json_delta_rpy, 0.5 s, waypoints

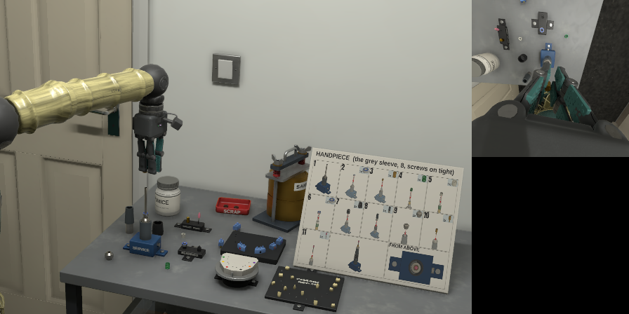R 636 -231 266, -1 0 -100, -61 -80 1, 11. Base. Camera 562 -1902 896, 17 93 -34, 99 -16 5

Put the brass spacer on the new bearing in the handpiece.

{"arm": {"position": {"x": 3.1, "y": 4.5, "z": -41.7}, "rotation": {"roll": 0.2, "pitch": -0.5, "yaw": 2.3}, "grip": 0.08}, "base": {"forward": 0.1, "left": 0.0, "turn_left": 0.0}}
